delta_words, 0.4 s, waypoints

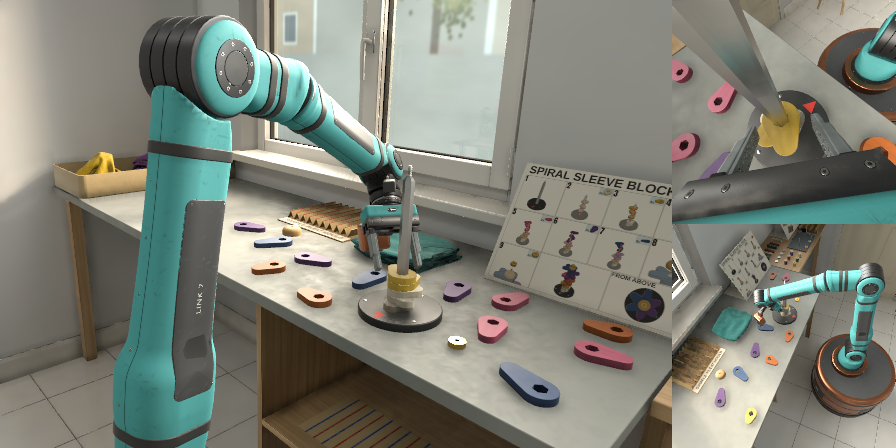R 136 368 988, 15 76 -63, -97 0 -24, 73. Base. Camera 467, 1 28 96, 100 -3 0

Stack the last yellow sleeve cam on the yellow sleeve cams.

R left 107 up 27 away 104 tipaway 3 cw 29 B500500500
